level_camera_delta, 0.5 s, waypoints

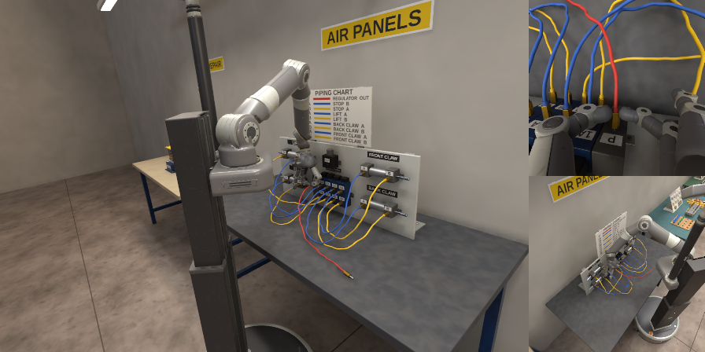R 196 552 1437, 8 98 -15, -59 17 79, 10, tips 0 -19 159, 30 98 175, 0 14 161, -30 98 175. Base. Camera 701, -3 31 95, 100 10 0

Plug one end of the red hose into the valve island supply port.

R488506489511493484506t500499500i500519488m500504499r500521487 B500500500
